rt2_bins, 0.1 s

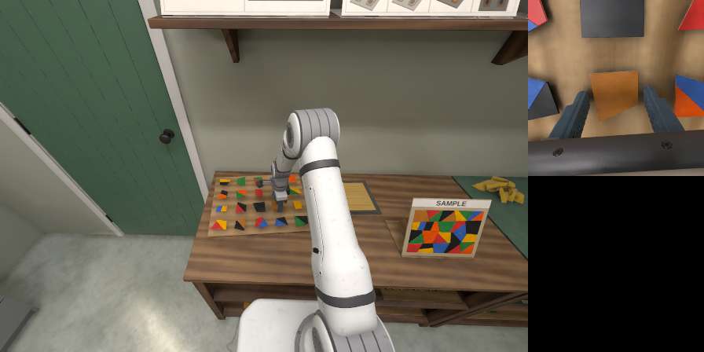R 598 105 808, 0 0 -100, 98 18 0, 59. Base. Camera 5 153 1568, 72 2 -70, 3 -100 0

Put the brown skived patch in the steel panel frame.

0 128 128 128 128 128 128 152 128 128 128
